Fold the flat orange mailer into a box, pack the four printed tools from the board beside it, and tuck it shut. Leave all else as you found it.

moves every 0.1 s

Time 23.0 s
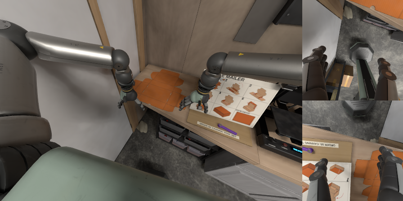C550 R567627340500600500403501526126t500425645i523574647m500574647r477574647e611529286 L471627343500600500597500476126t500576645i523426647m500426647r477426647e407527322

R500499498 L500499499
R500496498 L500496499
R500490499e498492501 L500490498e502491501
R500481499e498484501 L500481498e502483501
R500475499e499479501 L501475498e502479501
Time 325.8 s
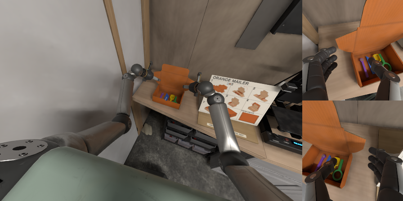C550 R576631392506566575600499492081t500450645i523548647m500548647r477548647e586621265 L506630420548567557576500435080t500550645i523451647m500452647r477452647e464615306

R505500510503500500500e509493506 L501499506502500499500t500498500i500501500r500501500
R513501529508500500500t500502500i500500499m500500499r500500499e515486512 L503500517504499497500t500494500i500502500m500502500r500502500
R516502539508500500500i500500499m500500499r500500499e510481520 L504502524505499496500t500499500i500501500m500500499r500501500
R512502539504499500500t500506500i500498500m500498500r500497500e500478526 L504502526505499495500t500501500
R500500531t500501500r500498500 L509501527504500496500t500502500
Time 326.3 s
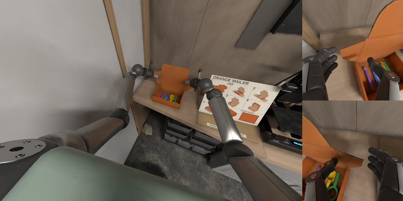C550 R582632409506559580600500493076t500453645i523547646m500547646r477547646e589614272 L509631432552560561577500436078t500548645i523452647m500452646r477453647e462612310

R488498517t500503500i500497500m500497500r500497500 L516500528t500497500i500502500m500502500r500502500
R482497505500504500500t500509500i500494500m500494500r500494500 L520499518501501500500t500499500i500501500r500501500
R484497497500511502500t500518499i500490500m500490500r500490500 L520498502t500496500i500502500m500503500r500502500
R486496493499515504500t500499500i500500501m500500501r500498500 L516497491499496500500t500489499i500506500m500507500r500506500
R487495493499516506500t500497500i500499500m500499500r500496500 L510497486498489499500t500480498i500511500m500511500r500512500
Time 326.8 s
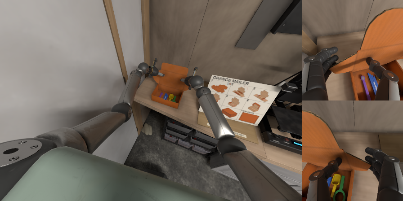C550 R575632410515560578598503479059t500463645i523540647m500540647r477546646e584612277 L517631437551559562577499437071t500544645i523455647m500456646r477452647e465605315

R489495495499514507500t500490500i500504500m500504500r500497500 L507496485496484498500t500477496i500512499m500512499r500515499
R491496496499510507500t500492500r500493501 L507496486495483497500t500488499i500505500m500506500r500512500
R493496497500508507500r500491501 L507496489495486496500t500498500m500501500r500508500
R494496498500508507500t500498500i500499500m500499500r500496501 L505496491495490496500t500509502i500496500m500495501r500502500
R493496498499508507500t500507500i500497500m500497500r500496500 L503496493495492496500t500516502i500494500m500493500r500499500
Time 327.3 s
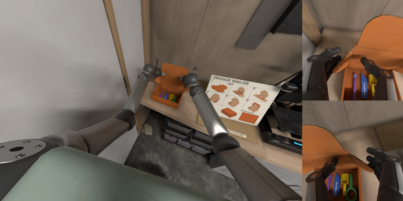C550 R572630409522564573590515459072t500453645i523543647m500543647r477549647e579612279 L519629432538562568591489460051t500531644i523462647m500462647r477457646e470611308

R491496497499509509500t500521498i500490499m500490499r500490500 L502496493495492496500t500512501i500498500m500498500r500503500
R492496497498507507500t500533493i500484498m500484498r500483499 L503495492494492495500t500506500i500501500r500507500
R492498497497503502500t500531492i500485498m500485498r500482499 L504495491492491494500t500502500i500501500m500501500r500502500
R494499497498500499500t500525492i500483497m500483497r500478497 L504496492494493497500t500498500
R494500497498499499500t500487504i500502501m500502501r500490500 L505498492497497501500t500494500i500502500m500502500r500503500
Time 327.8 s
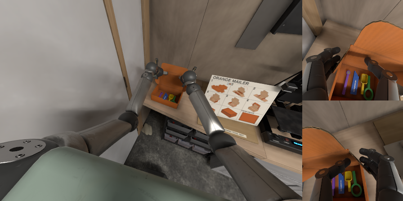C550 R569630408523568569586518453017t500488638i523523644m500523644r477534646e576610281 L521628429533567567594480473061t500539645i523461647m500461646r477453646e473611307

R494499498497498498500t500479506i500508502m500508502 L503499493498500502500t500485498i500506500m500507500r500510500
R494499498497497497500t500482506i500506502m500506502r500493500 L502500493498501503500t500476494i500512498m500512498r500516499
R494500497497496496500i500502501m500502501r500492500 L502500494499502504500t500478494i500511498m500512498r500516499
R494501497497495496500t500498501i500500501m500500501r500495500 L503500494501503504500t500483494i500509498m500511498r500513498
R495500498497494496500t500502500i500497500m500497500r500500499 L503500494501505504500t500494499i500505500r500509499
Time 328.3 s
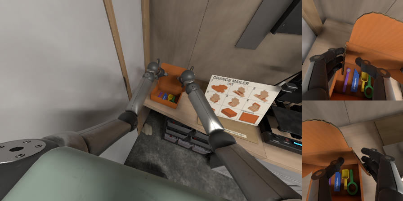C550 R567630407524570567590511457044t500469645i523530647m500530647r477534647e576609282 L522629427531569565595485471029t500516639i523472645m500470645r477466646e473611307

R495500498498494496500t500504500i500498500m500498500r500496499 L503500493501505505500t500513506i500497502m500498502r500500501
R496499499498495496500t500512497i500494498m500494498r500491498 L503500494501505505500t500509505i500498501m500499501r500499501
R496500499497495496500t500521493i500490497m500489497r500483497 L503501495501505505500t500509504i500499501m500500501r500502501
R497499498498496497500t500520493i500490497r500484497 L502500496501506505500t500499501i500504500m500503500r500503500
R498499498499497498500t500519492i500490498m500488497r500483497 L502500495501506505500t500488496i500510498m500509498r500508498
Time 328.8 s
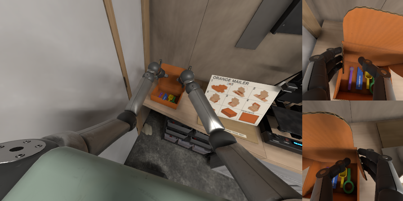C550 R566631406523572566594502465017t500488639i523520644m500523645r477527645e576609283 L523629426530571563592495461037t500522644i523466647m500467647r477468647e471611307

R499498498t500507497i500496499m500493498r500491498 L502500496501504504500t500480493i500515497m500513497r500511497
R499498498500499499500t500506498i500495499m500492498r500491498 L501500497501503502500t500475488i500520495m500517495r500515496
R499498498500498499500t500498502i500499500m500496499r500496499 L500499497t500487494i500516496m500511497r500508498
R499498499t500502499i500496499m500494498r500494498 L500499497500502501500t500491495i500516496m500510497r500506499e497496505
R500498499t500497501i500498499m500497499r500497499 L501499497500502502500t500502502i500510498m500504500r500499501
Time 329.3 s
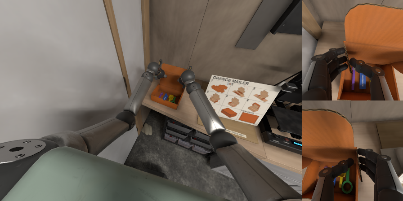C550 R567631406523572565594500467008t500494637i523519644m500520644r477522644e577609282 L522630426530572563591499458004t500501635i523474646m500479644r477482643e470611308

R501498498t500502499i500495499m500494499r500494499 L500499498501502502500t500497499i500513497m500507499r500502500
R501498498t500497502i500499500m500497500r500498500 L500499498
R502498498t500502499i500496499m500495499r500495499 L499499498t500490496i500518496m500512497r500509498
Rt500503498i500496499m500495498r500495498 L499499499t500490496m500512497r500509498
Rt500512495i500487497m500485496r500485496 L499499499t500490496i500515496m500512497r500509498
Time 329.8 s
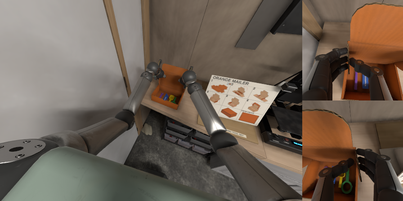C550 R568631406523572565594500467005t500495636i523516644m500518644r477520644e577610281 L521630426530572563590500457000t500499636i523481646m500482645r477484644e469611308

L499498498t500489495i500514495m500513496r500510497
Rt500509497i500489497m500487497r500487497 Li500515495r500511497
Rt500509496i500490497m500488497r500488497 Lt500489494m500514496
Rt500510495i500489497m500487496 Lt500488493i500516495r500512496
Rt500511495r500487496 Lm500515495
Rt500512494i500489496m500486495r500486495 Lt500487493r500513496
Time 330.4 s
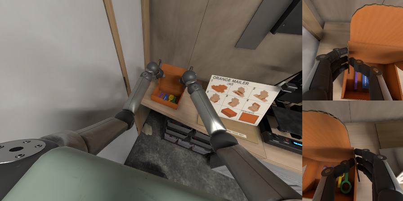C550 R568631405523572565594500467000t500499637i523512644m500513645r477516645e577610281 L520630426529572563591500458000t500498637i523481647m500483646r477484645e468611309

Ri500488496 Li500517494
R497498501t500513493r500485495 L503499496
R498498502500500500500 L504499494500499500500
R498498503 L505499493500497500500
R497498504500501500500m500485494 L506499492500497499500
R497498504e499492507 L507499491500497499500
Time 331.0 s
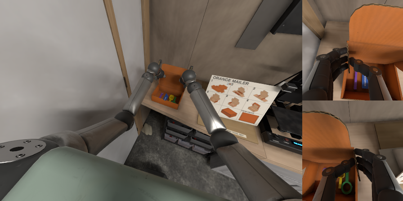C550 R569631407525572565594499465000t500499638i523512645m500514646r477516646e577608283 L520630425527572565592500462000t500498638i523480647m500482646r477485645e468612308

R496498504501501500500 L507499491500497500500
hold
L506499495
R495498501
hold
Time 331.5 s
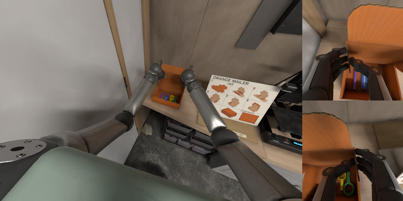C550 R569631408526572564593499463000t500499638i523513646m500514646r477516646e578607284 L521630424524572566594500466000t500498638i523478647m500482646r477485645e468612307

hold
hold
R495498501500500500500 L505499495500501500500
R495498502500501500500 L504499494t500486490i500521492m500516494r500511495
R495498503500502500500 L504499493500501500500
R495498504501502500500i500486494 L505499493
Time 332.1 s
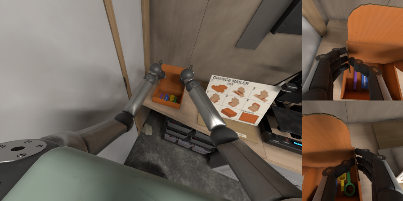C550 R569631409529572563592498460000t500500638i523513646m500514646r477515646e577605286 L521630423523572566594500467000t500498638i523478647m500482646r477485645e467613307

R496499504501502500500 L505499493500501500500
R495499503500502500500 L505499493
hold
R495498501
R495498501501499501500
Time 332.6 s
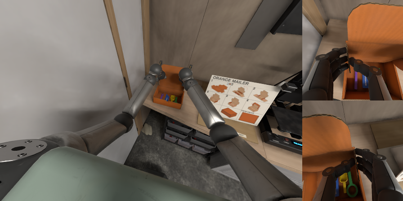C550 R570631410532572562590498456000t500499638i523513646m500514646r477515646e576603288 L521630422522572566595500468000t500498638i523478647m500482646r477485645e467614307

hold
hold
R494499496504499499500 L504501493503501498500
R492500492508499498500 L502503489507501497500
R490502488512499497500 L500505484511502497500
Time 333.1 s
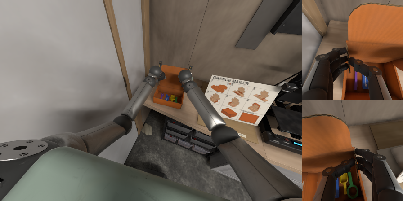C550 R570631408533568565590499456000t500499638i523513646m500514646r477515646e579605285 L520630420523568570595500468000t500498638i523478647m500482646r477485645e465617303

R489503485515498496500 L499507482515502496500
R489505484516498495500 L499509481516502495500
R488507484516499495500 L499510481516502494500
R488508485516499495500e518497494 L499512482516501494500e478517475
R489510485516498495500 L500513484517501495500
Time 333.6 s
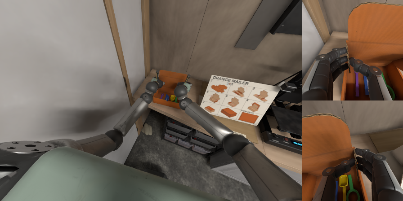C550 R567634401538544581590503456000t500499638i523513646m500514646r477515646e591608279 L518634413528544585595501468000t500498638i523479647m500482646r477485645e452629290

R489511486516498495500 L500514485517502495500
R490513487516499495500 L500515485516502495500
R490514488516499495500 L501516485516502495500
R491515488516499494500e481508501 L501517486517501495500
R492515489516499494500e476511501 L502517487517501495500
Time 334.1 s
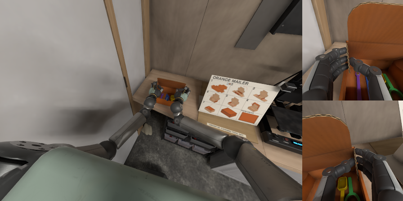C550 R565640394541514590590507458000t500499638i523513646m500514646r477515646e589610278 L516642407531513594595502469000t500498638i523479647m500482646r477485645e447634279

R492514490515499495500e472513499 L503516488515502496500
R493509493510499497500 L503510491509502498500
L504503495504502499500
hold
hold
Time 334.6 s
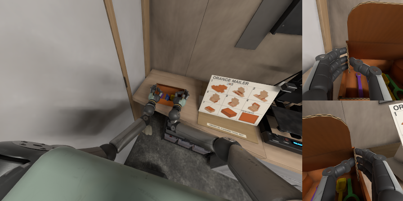C550 R564644391541499591591509459000t500499638i523513646m500514646r477515646e582613277 L515646404531498595595503469000t500498638i523479647m500482646r477485645e447635276

R497499499t500511493m500486495r500488495 L503499498t500488492i500519493m500515495r500510497
R499499499t500509495i500488495m500488496r500489496 L501499499t500492495i500514496m500510497r500506498
Rt500507496i500490496m500490497r500490497 Lt500497498i500504499m500504499r500502499
R498499499t500506497i500492497m500491497r500491497 L502499498t500501500i500499500m500499500r500501500
Rt500505497r500491497 Li500498500r500500499
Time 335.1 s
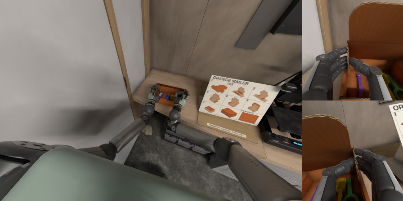C550 R564644391541499591591509459000t500499639i523512646m500514646r477516646e582613277 L515646404532498595595503468000t500499638i523478648m500481646r477483645e447635276

Rt500505497i500493497m500492497r500492497 Lt500501500m500499500
Rt500504497i500494497 Lt500501500i500499500r500500499
Rm500493497 Lt500503501i500498500m500498500r500499500
Rt500506497i500493497m500491497r500491497 Lt500503500i500498499m500498499r500499500
Rt500506498i500493498 Lt500502500r500499500
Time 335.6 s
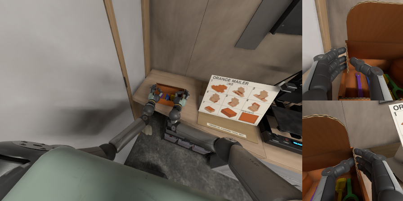C550 R564644391541499591591509460000t500498638i523511645m500513646r477515646e582613277 L515646404533498594594503467006t500501639i523475648m500478647r477481645e446635276

Rm500492498
Ri500494498 L499500499
L492502500501502498500m500501500
Rm500492497 L485505502502504496500r500502499
L486509508501505497500i500501500
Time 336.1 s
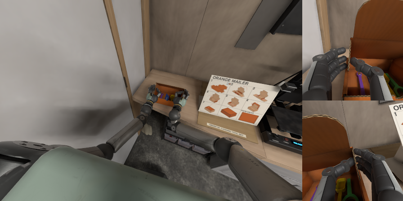C550 R564644391540499592591509460000t500497639i523510646m500513647r477515646e582613277 L512647405536495593593501464008t500503639i523474647m500477646r477480645e443635276

L493511513501506498500t500504502i500502500m500502500r500501500
Rt500508496 L496513513500505499500t500504501i500503500m500502500
L498513509500504500500t500511506i500502500m500500501r500497502
L500510504500503501500i500504500m500503501r500501502
L502505501t500507504i500505500m500504501r500502501
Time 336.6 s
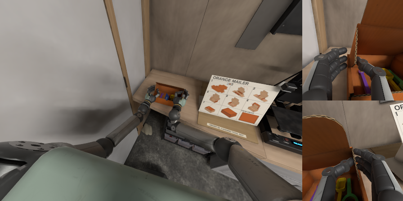C550 R564644391540499592591509460000t500497640i523510646m500513647r477515646e582613277 L511654410544495590590500456016t500513644i523478647m500479647r477480647e443632282

L503502498i500505500m500505500r500504500
L504500497i500505500m500506500r500505500
Li500505500m500506500r500501500
L503499498t500501500i500505500m500506500
L503499498i500505500m500506500r500501499
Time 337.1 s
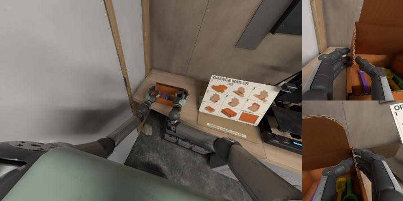C550 R564644391540499591591509460000t500497640i523510646m500513647r477515646e583613277 L512654409544495590590500456011t500516645i523485647m500487647r477480647e443632282

Li500505500m500506500
Li500506500m500501499
Li500506500
Lt500499500i500501500m500502499r500501500
Lt500495498i500502498m500505499r500503499
Rt500509495i500496499r500492498 Lt500489496i500505497m500508498r500507498
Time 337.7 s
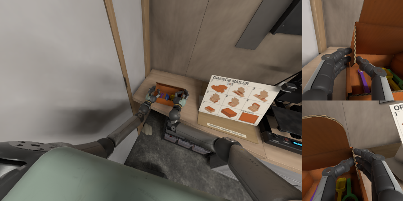C550 R564644391540499591591509460000t500497639i523510646m500513647r477515646e583613277 L512654409543495590590500456008t500515645i523489647m500489647r477480647e444632282

Lt500484493i500509496m500510496r500510497
Lm500509497
Lt500489495i500508497m500510496r500509497
Li500508497m500511496r500507498
Rt500504498i500497499m500496499r500495499 Lr500506498
Rt500499500i500499500m500499500r500499500
Ri500501500m500501500r500501500
Rt500499500
Rt500499500i500501500m500501500r500501500
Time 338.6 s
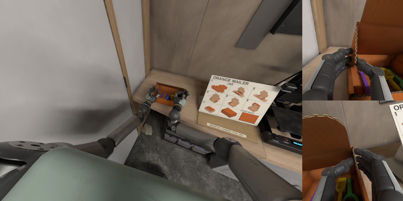C550 R564644391540499591591509460002t500496640i523513647m500515647r477518648e583613277 L512654410543495590590500457000t500508643i523492646m500492646r477484646e444632282

Ri500501499m500501499
Rt500494500i500505499m500504499r500504499
Rt500490503i500506500m500504499r500504499
Rt500488504i500506500m500504499
Rt500489504i500503501m500501500r500502499
R499498495500498500500t500490503i500503500m500502500r500502499
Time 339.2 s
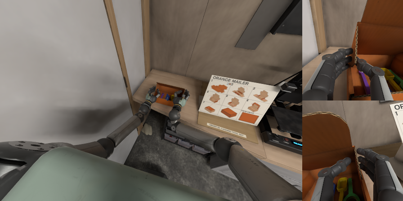C550 R564644391540499592591509460017t500485643i523519646m500520646r477523647e582613277 L513654409543495590590500456000t500508643i523493646m500492646r477485646e444633282

R497498487500496500500t500492502r500501500
R496498478501492500500t500493501i500503500m500503500r500502500
R495497470501487500500t500492501i500506500m500505500r500505500e537495485
R497496471499487499500t500495500i500503500m500503500r500503500e540490486
R502494481496492496500t500493500i500505500m500505500r500505500
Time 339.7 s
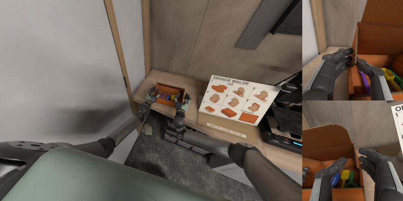C550 R561643380524500597597508476032t500475645i523524646m500525647r477527646e598611271 L513654409544495590590500456000t500508643i523493646m500493646r477485646e443633282

R503491490493495493500t500492500i500507500m500507500r500507500
R502487493492496492500t500492500i500508500m500508500r500507500
R500485493492495492500t500494500r500504500
R499483493492494491500r500501500
R498481494492493491500e524476500
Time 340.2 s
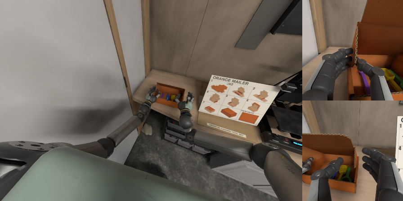C550 R562637376516511598598491485049t500466645i523532646m500533647r477533646e611603268 L513654409544495590590500456000t500509643i523493646m500493646r477485646e443633282

R496481495492493491500
R494480496492493491500
R493480497493493491500 Lm500511495r500504499
R492480498494492490500
R492480499494492490500e515477499
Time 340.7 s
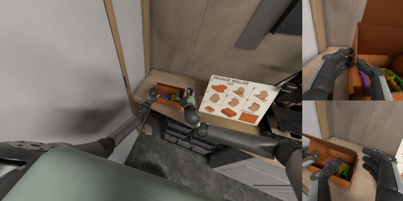C550 R559627374506523597596472501050t500466645i523533646m500533647r477533646e621591268 L513654409544495590590500456000t500509643i523493646m500493646r477485646e443633282

R492480500494492490500
R492481500495492490500
R492482501495491489500
R492483503495491489500
R492484505495491490500
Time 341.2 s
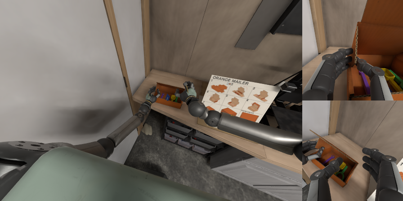C550 R555617376497532595587454518050t500466645i523533646m500533647r477533646e627581267 L512654409544495590590500456000t500509643i523493646m500493646r477485646e443633282

R491485506495491490500
R492486508495490489500e499484509
R492489509494490489500e497483512
R492490511494490490500
R491492512494490491500
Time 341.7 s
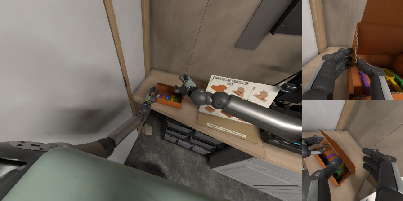C550 R550611381487542590572442538050t500466645i523533646m500533647r477533646e626573272 L512654409544495590590500456000t500509643i523493646m500493646r477485646e443633282

R492493514494490491500
R492495515494489492500
R492498516494489493500
R492499518494488493500
R491501518494488493500
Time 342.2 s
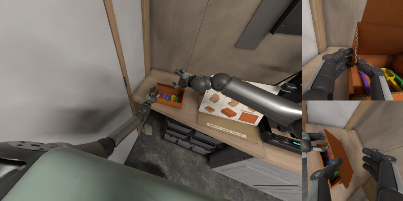C550 R546609390476554581553438558050t500466645i523533646m500533647r477533646e621567280 L513654409544495590590500456000t500509643i523493646m500493646r477485646e443633282

R491502518495488494500e484486518
R491503518496488495500
R491504517496487495500
R491505513497488496500
R493503510499490497500
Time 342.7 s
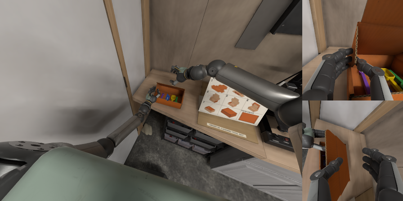C550 R541611399465563569532439572050t500466645i523533646m500533647r477533646e612561289 L513654409544495590590500456000t500509643i523493646m500493646r477485646e443633282

R496502505500494498500
R499500501
R500499499500499500500
hold
hold
